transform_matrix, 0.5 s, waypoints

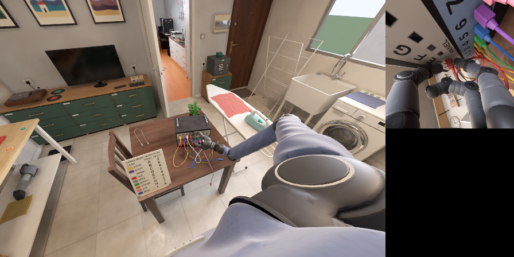R 780 -456 898, 87 49 -2, -33 54 -77, 0, tips 0 -26 171, 15 18 177, -15 -25 119. Base. Camera 125 -55 1738, 61 -39 -69, -54 -84 0
matrix: 0.371 -0.325 0.870 0.780 -0.679 0.544 0.493 -0.456 -0.633 -0.774 -0.019 0.898; gripper: 0.000; thumb: 0.000 -0.026 0.171; index: 0.015 0.018 0.177; middle: -0.015 -0.025 0.119
base: 0.000 0.000 0.000

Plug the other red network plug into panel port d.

matrix: 0.372 -0.334 0.866 0.778 -0.676 0.543 0.499 -0.455 -0.637 -0.771 -0.024 0.898; thumb: 0.000 -0.024 0.170; index: 0.015 0.019 0.177
